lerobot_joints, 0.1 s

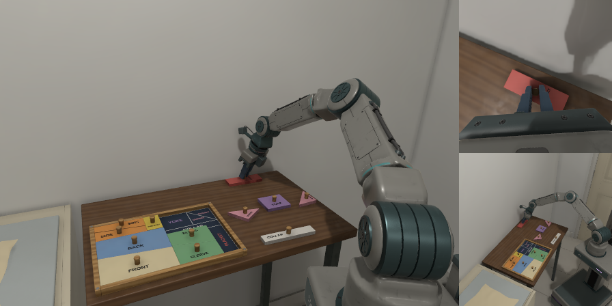R joints 97 64 40 69 -31 38 -23, 284 -683 31, 32 -25 -91, -61 -79 0, 14. Torso joints 508. Base. Camera 340 449 554, 0 -93 -36, -100 -1 2
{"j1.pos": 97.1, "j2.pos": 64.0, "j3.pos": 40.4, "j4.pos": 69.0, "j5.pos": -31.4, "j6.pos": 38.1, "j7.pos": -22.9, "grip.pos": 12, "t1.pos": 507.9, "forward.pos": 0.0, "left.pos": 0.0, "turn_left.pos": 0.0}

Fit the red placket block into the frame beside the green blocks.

{"j1.pos": 97.2, "j2.pos": 62.3, "j3.pos": 40.5, "j4.pos": 69.5, "j5.pos": -30.7, "j6.pos": 39.0, "j7.pos": -22.2, "grip.pos": 0, "t1.pos": 508.0, "forward.pos": 0.0, "left.pos": 0.0, "turn_left.pos": 0.0}
